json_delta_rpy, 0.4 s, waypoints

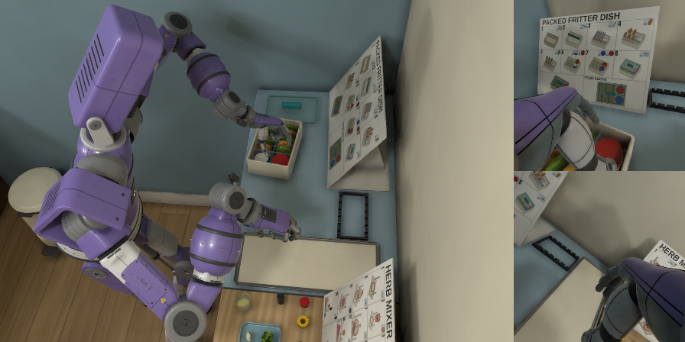R 435 -101 183, -1 0 -100, 100 -1 -1, 63, tips 15 8 125, 23 86 125, 6 85 126, -10 40 66. L 425 249 103, 25 -39 -89, -84 -54 0, 40, tips 15 -9 124, 15 -84 125, 6 -44 72, -10 -40 64. Base. Camera 512 -770 1395, -9 58 -81, 100 5 -8

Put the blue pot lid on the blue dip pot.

{"right": {"position": {"x": 0.1, "y": 0.2, "z": -0.3}, "grip": 0.66, "thumb": {"thumb_x": 0.1, "thumb_y": -0.3, "thumb_z": 0.0}, "index": {"index_x": 0.0, "index_y": 0.2, "index_z": 0.0}, "ring": {"ring_x": -0.5, "ring_y": 0.2, "ring_z": -0.3}}, "left": {"position": {"x": -6.3, "y": -15.6, "z": -0.1}, "rotation": {"roll": 0.0, "pitch": 0.0, "yaw": -5.5}, "grip": 0.46, "thumb": {"thumb_x": 0.1, "thumb_y": 2.2, "thumb_z": 0.0}, "index": {"index_x": 0.0, "index_y": -2.7, "index_z": 0.0}, "middle": {"middle_x": 0.0, "middle_y": 0.0, "middle_z": 2.4}, "ring": {"ring_x": 0.0, "ring_y": 0.1, "ring_z": 2.5}}, "base": {"forward": 0.0, "left": -0.1, "turn_left": 0.0}}
